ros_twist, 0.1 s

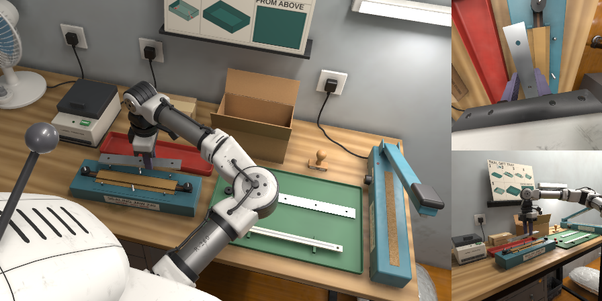R 696 128 120, 0 -1 -100, -98 -20 0, 31. Base. Camera 58 -219 945, 66 14 -74, 26 -97 5

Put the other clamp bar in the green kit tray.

twist: {linear: {x: 0.055, y: -0.225, z: 0.052}, angular: {x: 0.09, y: 0.05, z: -0.06}}
gripper: {position: 0.021}
cmd_vel: {linear: {x: 0.000, y: 0.000}, angular: {z: 0.00}}
